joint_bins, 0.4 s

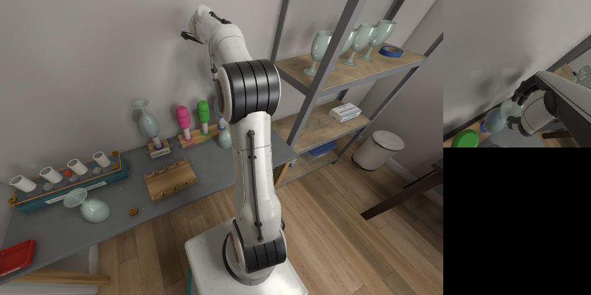R joints 12 24 71 -51 73 38, 728 -227 340, 1 -1 -100, 50 -87 1, 41, tips 22 35 177, 34 97 178, 9 97 178, -14 57 94, -30 56 84. Torso joints 461. Base. Camera 12 122 763, 58 -28 -76, -44 -90 0

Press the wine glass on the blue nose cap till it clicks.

128 129 134 128 121 134 75 128 128 128 128 128 128 128 128 128 128 128 128 128 128 128 128 128 128 128
